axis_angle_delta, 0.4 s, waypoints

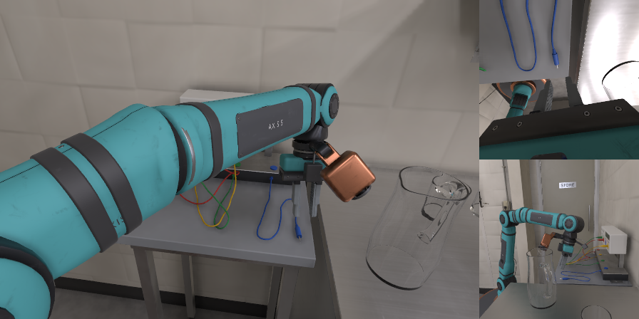R 713 -154 983, -24 -15 -96, 52 -85 0, 26. Camera 228 -247 1374, 77 40 -50, 48 -88 3

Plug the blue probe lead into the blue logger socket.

position: 0.0 -0.1 -2.4; rotation: -0.05 0.13 -0.99 2.7
